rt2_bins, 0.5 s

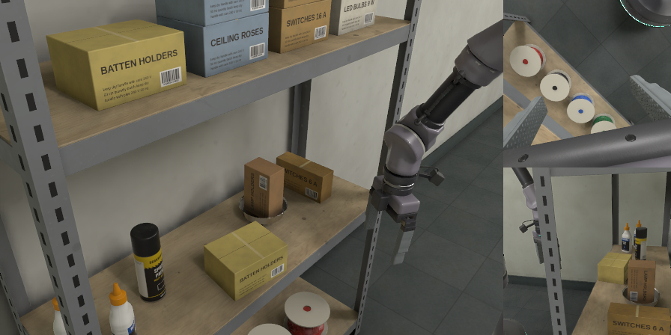R 186 -393 128, 3 -4 -100, 9 99 -3, 110. Camera 766 244 785, -32 -80 -50, -93 37 1

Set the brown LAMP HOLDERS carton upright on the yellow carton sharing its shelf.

0 153 66 125 111 102 71 0
